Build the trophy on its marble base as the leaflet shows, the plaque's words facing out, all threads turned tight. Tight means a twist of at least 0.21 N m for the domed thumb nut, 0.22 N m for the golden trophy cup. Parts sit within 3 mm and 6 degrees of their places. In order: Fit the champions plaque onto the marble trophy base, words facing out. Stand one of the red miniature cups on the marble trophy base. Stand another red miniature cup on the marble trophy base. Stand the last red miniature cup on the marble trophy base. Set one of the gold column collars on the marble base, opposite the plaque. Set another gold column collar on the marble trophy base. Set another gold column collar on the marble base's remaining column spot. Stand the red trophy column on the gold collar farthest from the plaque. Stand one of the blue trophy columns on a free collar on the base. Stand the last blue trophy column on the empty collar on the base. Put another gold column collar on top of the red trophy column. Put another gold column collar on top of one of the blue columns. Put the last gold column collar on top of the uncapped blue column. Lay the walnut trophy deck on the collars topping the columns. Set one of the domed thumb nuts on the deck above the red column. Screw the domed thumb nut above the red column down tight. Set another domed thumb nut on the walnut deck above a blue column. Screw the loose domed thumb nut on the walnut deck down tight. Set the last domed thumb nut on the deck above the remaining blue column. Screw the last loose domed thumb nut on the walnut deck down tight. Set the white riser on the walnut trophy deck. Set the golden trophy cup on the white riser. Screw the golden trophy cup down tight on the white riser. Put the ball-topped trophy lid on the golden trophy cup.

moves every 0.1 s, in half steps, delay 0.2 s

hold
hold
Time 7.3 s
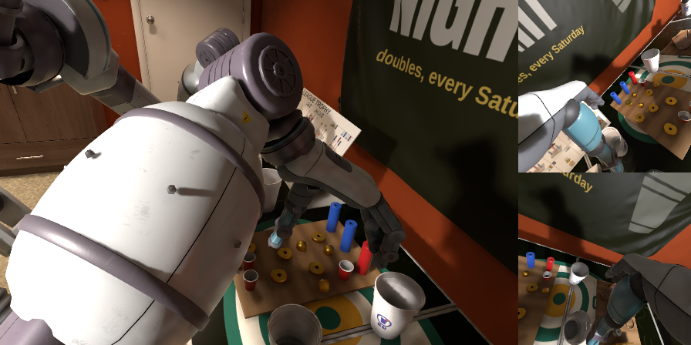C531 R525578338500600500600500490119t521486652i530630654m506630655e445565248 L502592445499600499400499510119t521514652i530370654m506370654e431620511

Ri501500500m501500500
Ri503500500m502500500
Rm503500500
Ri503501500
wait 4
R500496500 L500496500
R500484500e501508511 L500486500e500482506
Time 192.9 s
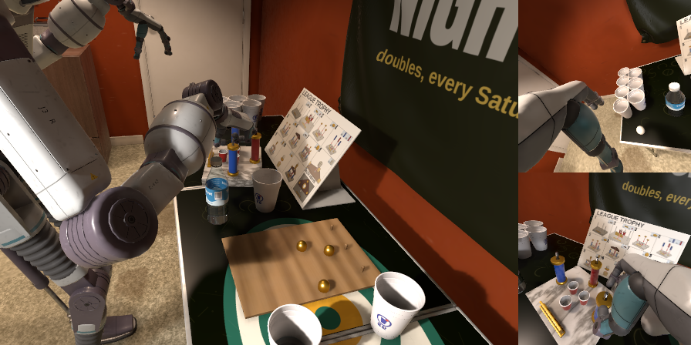C531 R481617494488594532592498540028t524524633i525592635m509555593e441589354 L391569594500600501431500427119t521514652i530370654m506370654e285577540

R500500502e518550512 L500538500e495532497
Re518546512 L502534502e496530499
R500500500e516542512 L502532500e496526499
Re514536510 L500526500e496524499
R500502500e511528509 L500520500500500498500e496518499
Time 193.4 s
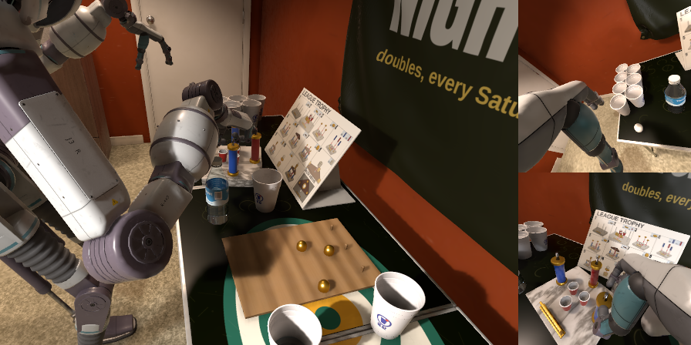C531 R481617494488594532592498540028t524524633i525592635m509555593e445602357 L392579594500600501431501427119t521514652i530370654m506370654e284585538

Re507520505 L502514500e496512499
R500502500
L500500502502500500500
L500500500
hold
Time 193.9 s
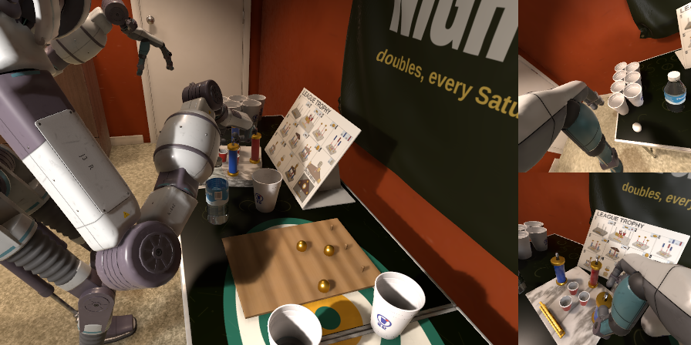C531 R481617494488594532592498540028t524524633i525592635m509555593e448609359 L392584594501600501431501427119t521514652i530370654m506370654e283589538

L500502500
hold
Re517490494
Re540472484
R500500500e555458478
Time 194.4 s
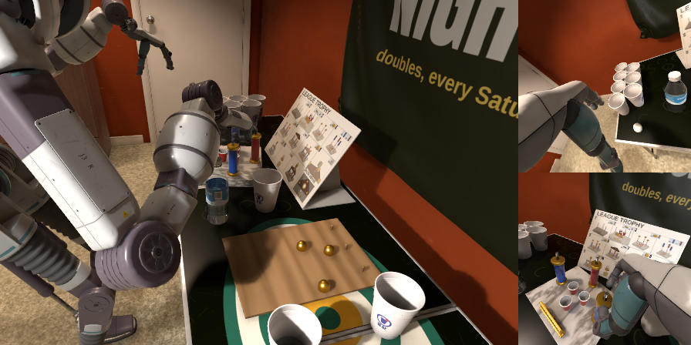C531 R481617494488594532592498540028t524524633i525592635m509555593e448609359 L392584595501600502431502427119t521514652i530370654m506370654e283589538

Re557450478
Re556450480
Re554448482
Re555448486
Re553446488
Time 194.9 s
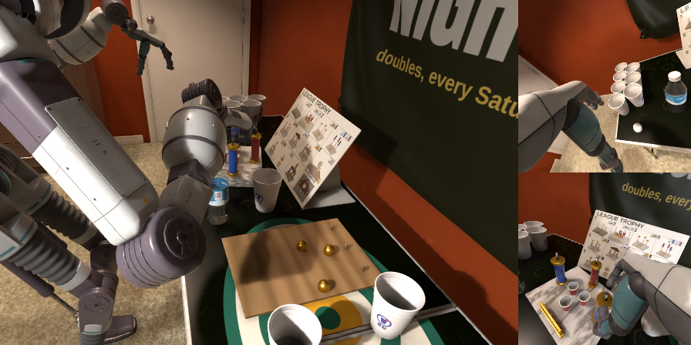C531 R481617494489594532592498540028t524524633i525592635m509555593e460598354 L392584595501600502431502427119t521514652i530370654m506370654e283589538

Re549446491
R500500500e548444493
Re548444495
Re546444498
Re532458498
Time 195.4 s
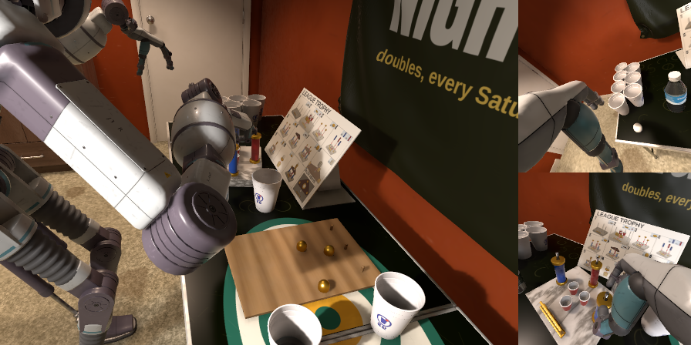C531 R480617494489594532592497540028t524524633i525592635m509555593e474585352 L392584595501600502431502427119t521514652i530370654m506370654e283589538

hold
hold
hold
hold
R506498487
R512498472498500500500t500501500i500498500
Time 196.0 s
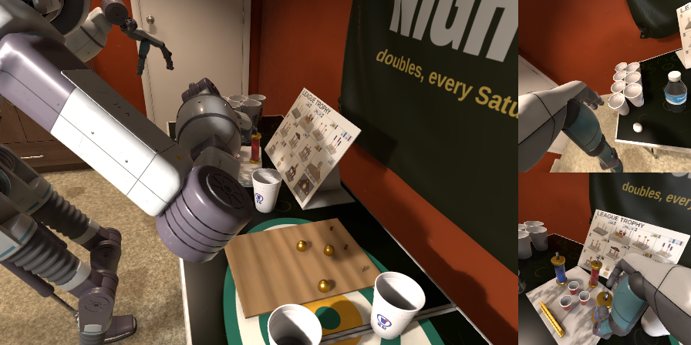C531 R481617494488594532592498540028t524524633i525592635m509555593e480576351 L392584595501600502431502427119t521514652i530370654m506370654e283589538

R526494440t500504500i501495500e496470442
R540490412496502499500t500505500e490454413
R551486388496504499500t500505500i501495500e481440392
R555484377496504499500t500504500i500495500e471432383
R556486371494502499500i500495500e463428382
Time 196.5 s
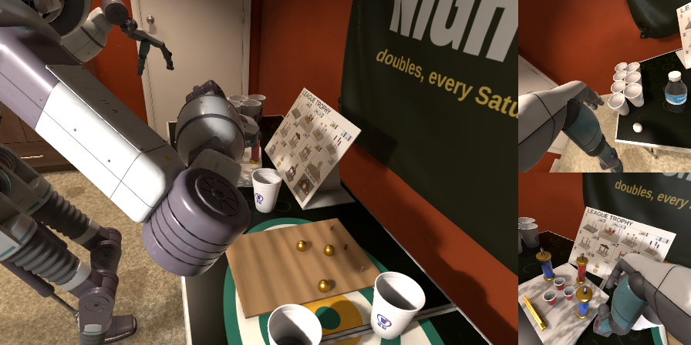C531 R487615480489595530592498539022t524528633i525587635m509555593e479571340 L392584595501600502431502427119t521514652i530370654m506370654e283589538

R557482373494502499500t500502500e458424389
R557484373494502499500t500502500e451422396
R557486373494504499500t500503500e446422405
R559484373493504497500t500500499i500499500e443422411
R559484375493502497500t500502499i501496499m500500498e440424420
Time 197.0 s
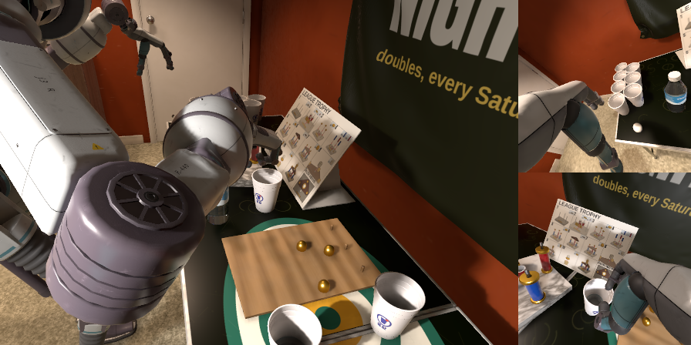C531 R502612446492596526593498537015t524532633i526582635m509555593e469552310 L392584595501600502431502427119t521514652i530370654m506370654e283589538

R557484373494502499500t500501500i500500501m500500501e437428428
R557484373494504499500t500502500i500499500m500499500e438430436
R557486373494504499500i499502501m500500501
R559484374493504497500
R557490375494504499500
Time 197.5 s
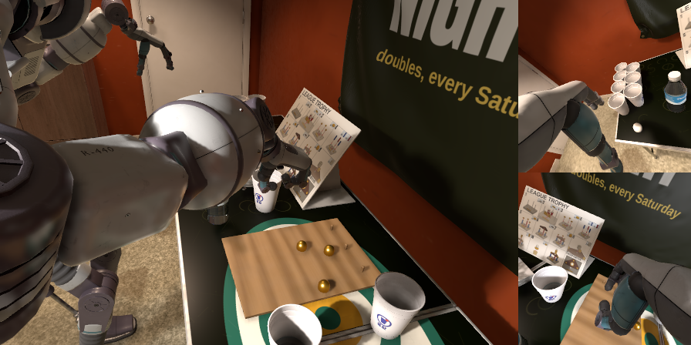C531 R517607413494598521594498534012t525535633i526580635m509554593e453532289 L392584595501600502431502427119t521514652i530370654m506370654e283589538

R555498375494502499500i500501500
R555508375494502499500
R557518375493504497500
R555524377493504497500
R555526377493504497500
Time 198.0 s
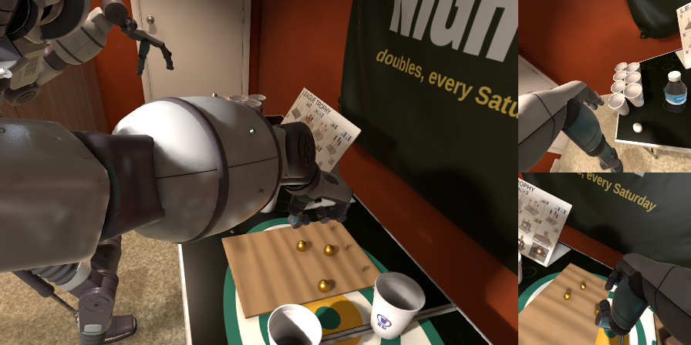C531 R532607380496599516595499532012t525535633i526582635m509554593e439520279 L392584595501600502431502427119t521514652i530370654m506370654e283589538

R555526377494504499500
R555528377494504499500
R555526377493502497500
R555526377493502497500
R555526377493504497500
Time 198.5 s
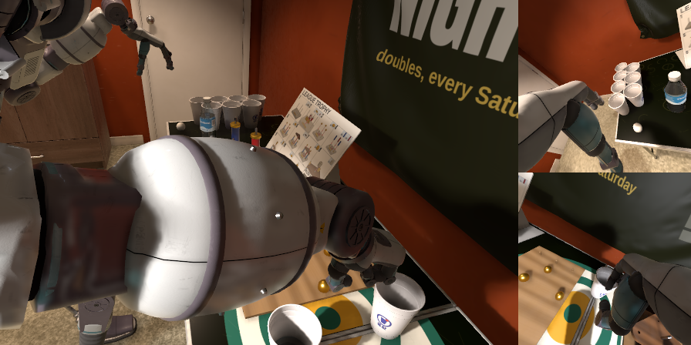C531 R547614347498599511596499529012t525535633i526582635m509554593e434517277 L392584595501600502431502427119t521514652i530370654m506370654e283589538

R555526377493504497500
R555526377493504497500e520510509
R555528377492504497500
R557524377492504497500
R554530379492502499500
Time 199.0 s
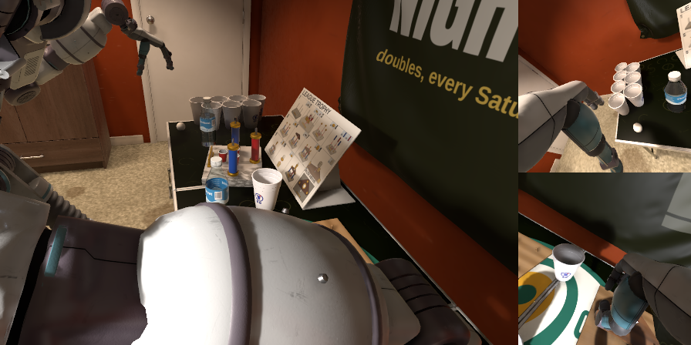C531 R562620315500600506596499526012t525535633i526582635m509554593e437519278 L392584595501600502431502427119t521514652i530370654m506370654e283589538

R547536392494502499500
R538544414494502499500
R525542446
R512536474496502499500
R505520493
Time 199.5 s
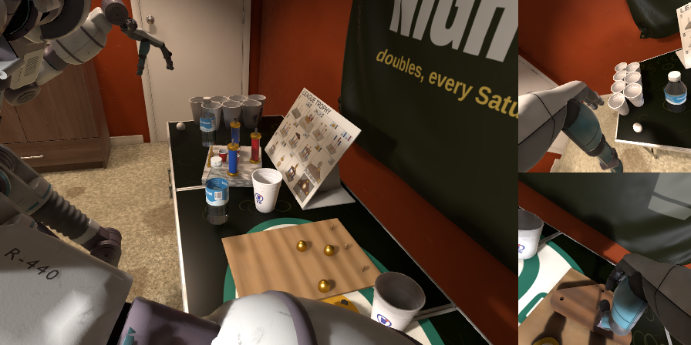C531 R574629287500600502597499525012t525535633i526582635m509554593e446528284 L392584594501600502431502427119t521514652i530370654m506370654e283589538

R500508498
hold
hold
hold
hold
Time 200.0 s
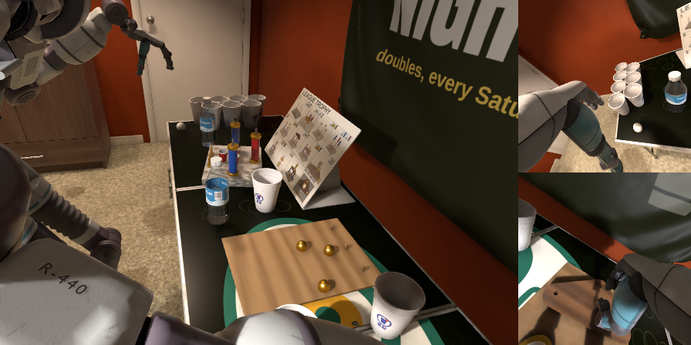C531 R575633285501600500597499524012t525535633i526582635m509554593e448532286 L392584595501600502431502427119t521514652i530370654m506370654e283589538

R498514502
R496530501500498500500e509510507
R498552500
R502558500
R498552500
R498532500
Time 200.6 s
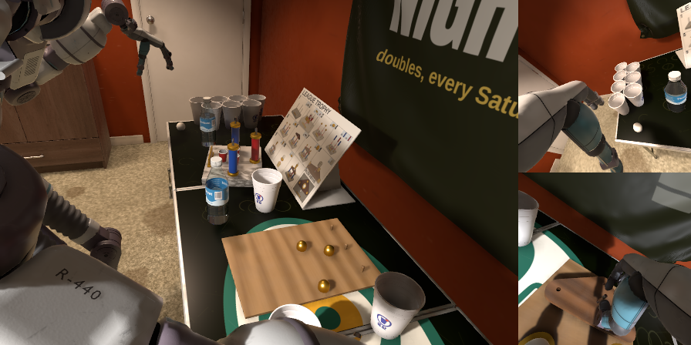C531 R575638285501600500597499525012t525535633i526582635m509554593e450534288 L392584595501600502431502427119t521514652i530370654m506370654e283589538

R500512498
hold
hold
Rt499501500i500498500
R500504500t499505500i500495500
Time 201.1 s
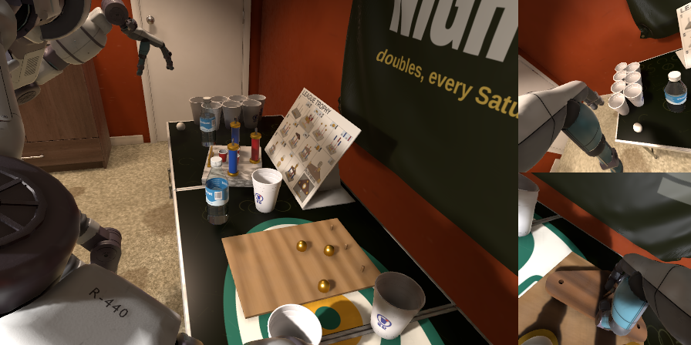C531 R575646285501600501597499525012t525535633i526582635m509554593e452539290 L392584595501600502431502427119t521514652i530370654m506370654e283589538

hold
Ri500496500
Ri500496501
Ri500496501
Rt500502501i500496501
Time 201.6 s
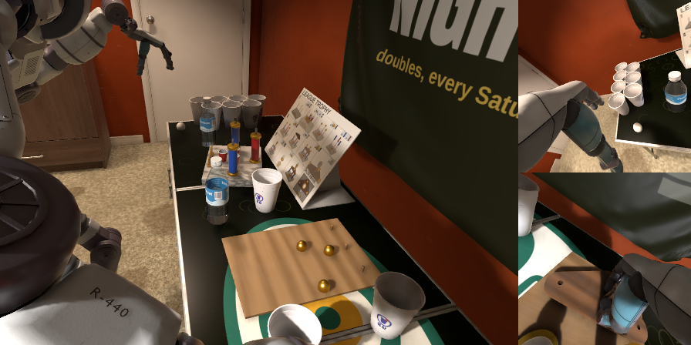C531 R575646285501600500597499525005t524540633i526577635m509554593e452539290 L392584595501600502431502427119t521514652i530370654m506370654e283589538

Rt500503500i500495500
Rt500499500i500495500
Ri500495501
Ri500496501
Rt500501500i500499500
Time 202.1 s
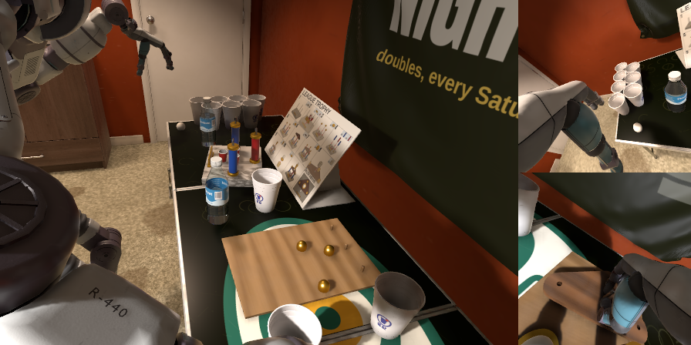C531 R575646285501600500597499525001t524541633i527570635m509554593e451539290 L392584595501600502431502427119t521514652i530370654m506370654e283589538

Rt501505499i500499499m500500499
Rt501509497i501496497m500499496
Rt501510496i501494496
Rm500500496
Rt501508497i501493497m500500496
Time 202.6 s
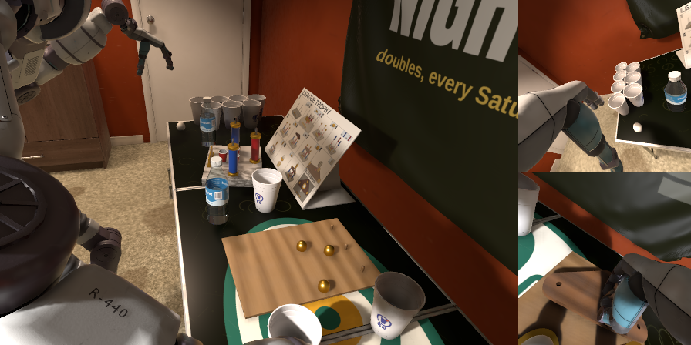C531 R575646285501600500597499525000t524543632i528567634m509554590e451539290 L392584595501600502431502427119t521514652i530370654m506370654e283589538

Rm500500496
Rm500500496
R500500500m500500496
R500492500
R500478500m500500496
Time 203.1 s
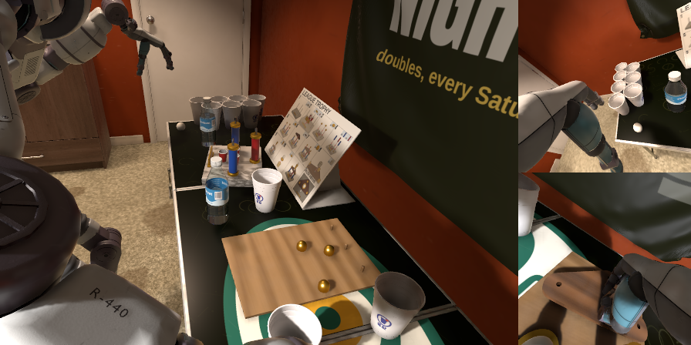C531 R575646285501600500597499525000t524543632i528566634m509554584e451539290 L392584595501600502431502427119t521514652i530370654m506370654e283589538

R500450500t501509497i501492496
R498424502
R494408515i502492496m500502498
R485410536
R475426568502502500500
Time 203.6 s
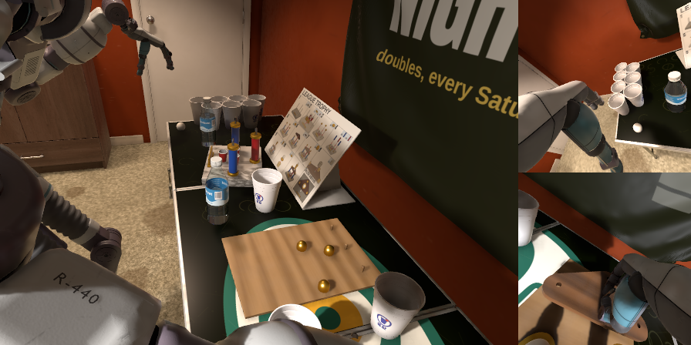C531 R575635286501600500597499525000t524544633i528567635m509554580e449534287 L392584595501600502431502427119t521514652i530370654m506370654e283589538

R465446594502504500500
R457462613
R454466620502502500500
R453470624502504500500
R453468622
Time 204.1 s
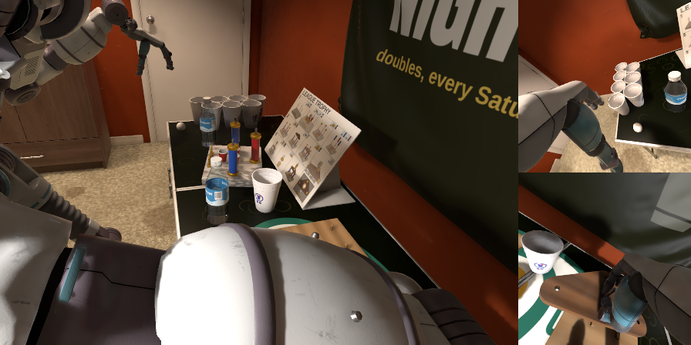C531 R567619307502600500597498523000t523544633i529567635m509556578e439521279 L392584595501600502431502427119t521514652i530370654m506370654e283589538

R453468622500504500500
R455468622
R455470624502502500500
R455468622502504500500e513496504
R453470622e520504509
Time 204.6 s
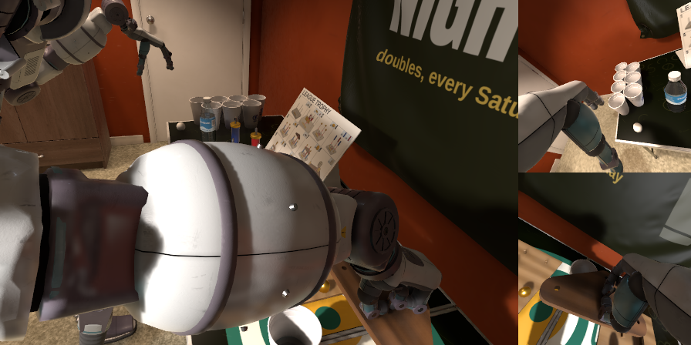C531 R554611339503600500598497520000t523544633i529567635m509556578e435517277 L392584595501600502431502427119t521514652i530370654m506370654e283589538

R451464628502504500500e528510514
R450468628
R455468622500502500500
R453470622500504502500t503508496
R453470622
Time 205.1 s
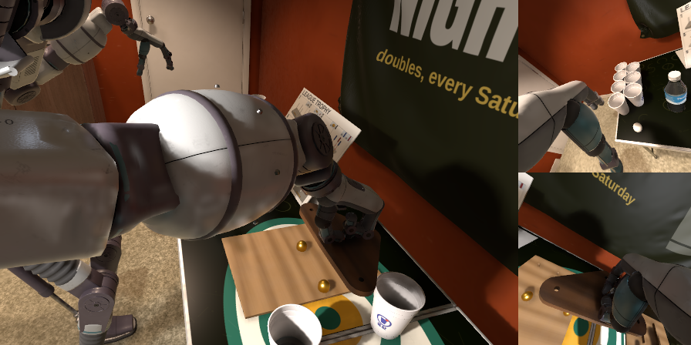C531 R542603371504600501599495516000t523544633i529567635m509556578e440519280 L392584595501600502431502427119t521514652i530370654m506370654e283589538

R453474622500502500500
R455478624500504500500e572538552
R453488624500504500500e580542565
R453494624e581546575
R451504626500502500500e581556586
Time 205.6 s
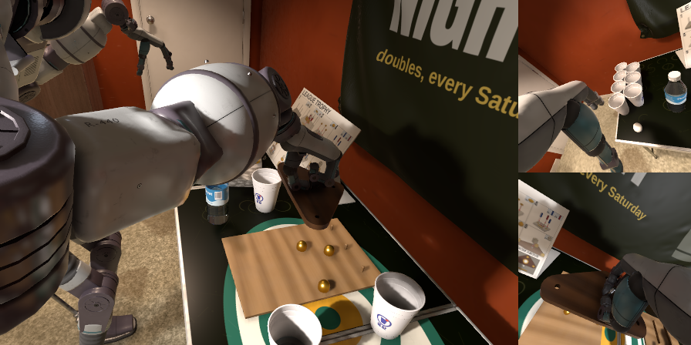C531 R529596403505600501599495513000t524544633i529567635m509556578e455529290 L392584594501600502431502427119t521514652i530370654m506370654e283589538

R453504626500504500500e583558599
R451506626e580558610
R451504626498502500500e575556619
R451504626500504498500e569552628
R451506624500504498500e561550635
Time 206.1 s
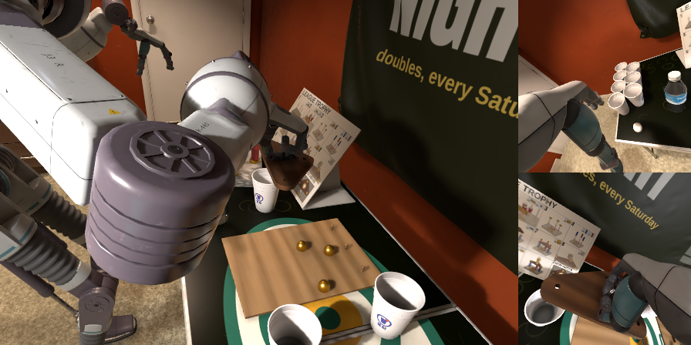C531 R516597436505600501599495510000t524544633i529567635m509556578e476543314 L392584595501600502431502427119t521514652i530370654m506370654e283589538

R451506624e552548640
R453504626500502500500e544544643
R451504626500504500500e535538647
R451506624500504498500e525534648
R451506624500504498500e515530647
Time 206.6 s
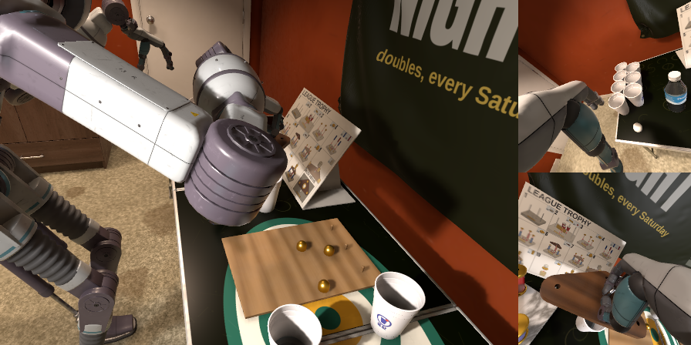C531 R504598469506600500600494507000t524544633i529567635m509556578e491556349 L392584595501600502431502427119t521514652i530370654m506370654e283589538

R451506624e507526647
R453504626500502500500e498520646
R455506622500504498500e489518639
R458514605e482516618
R465526584e480516588
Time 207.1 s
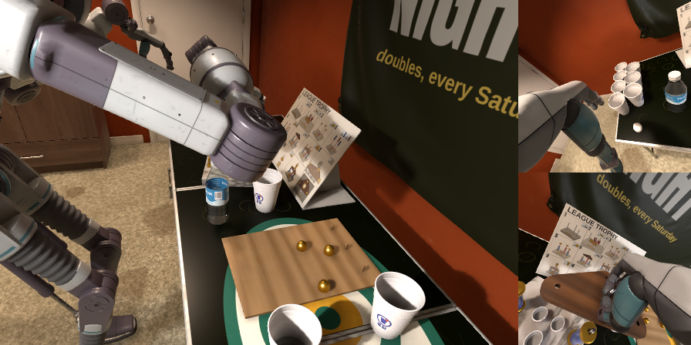C531 R491600501506600499600494504000t524544633i529567635m509556578e495563388 L392584595501600502431502427119t521514652i530370654m506370654e283589538

R479532551502500500500e483516549
R491528523
R499516506
R500506500
hold
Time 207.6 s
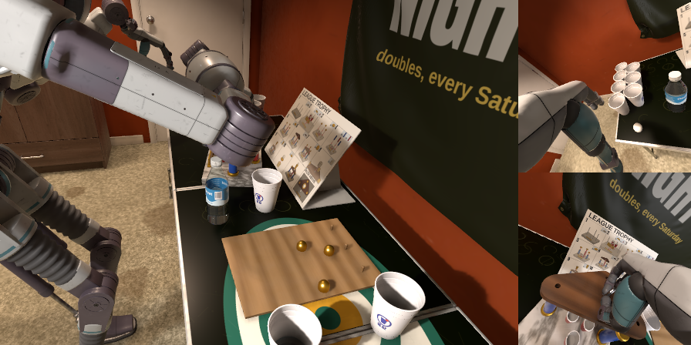C531 R485607517507600499600493502000t524544633i529567635m509556578e490567409 L392584595501600502431502427119t521514652i530370654m506370654e283589538

hold
R504498497500506500500
R505496495500512500500
R506498497500514500500e504490514
R506498497500512498500e510478513
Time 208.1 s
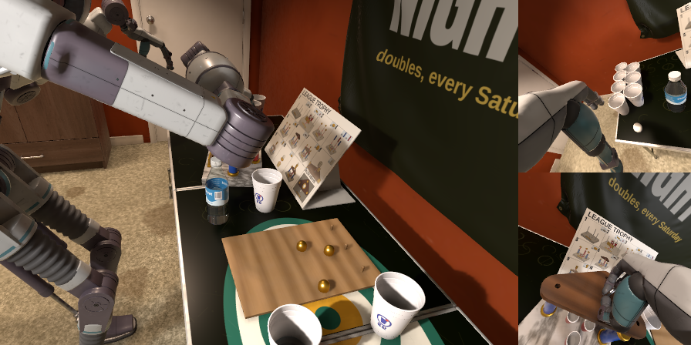C531 R485607517507600499600493500000t524544633i529567635m509556578e490568409 L392584595501600502431502427119t521514652i530370654m506370654e283589538

hold
Rt503508497i501491495
hold
hold
R498504500498500502500
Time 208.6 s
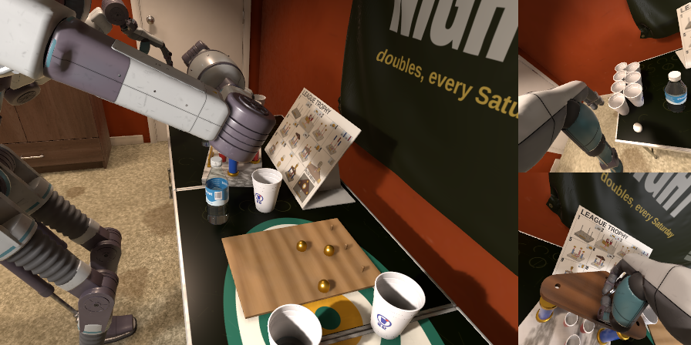C531 R486607516508600499599492493000t525544633i529566635m509556578e491566411 L392584595501600502431502427119t521514652i530370654m506370654e283589538

R496508503
R496510503
R496506503
R498504500
R500504498
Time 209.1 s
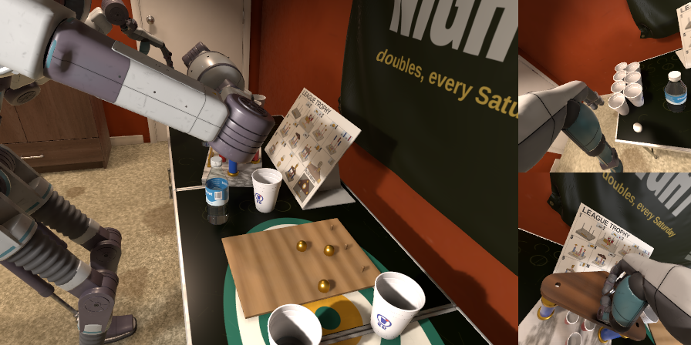C531 R486609517507600498600493493000t525544633i529566635m509556578e490566411 L392584595501600502431502427119t521514652i530370654m506370654e283589538

R502506498
R502506498
R502506500
R500506500
hold
